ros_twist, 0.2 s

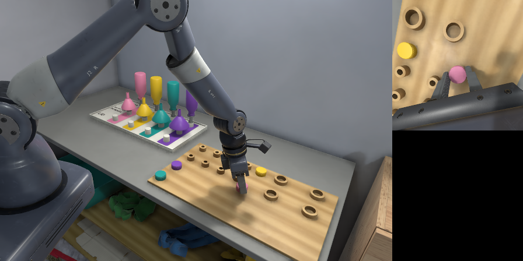R 333 -476 797, 4 -26 -96, -99 -17 0, 35. Base. Camera -334 -432 1326, 87 14 -47, 18 -98 4

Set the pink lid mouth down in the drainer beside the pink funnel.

twist: {linear: {x: 0.059, y: 0.100, z: 0.088}, angular: {x: 0.00, y: 0.00, z: 0.21}}
gripper: {position: 0.033}
cmd_vel: {linear: {x: 0.000, y: 0.000}, angular: {z: 0.00}}
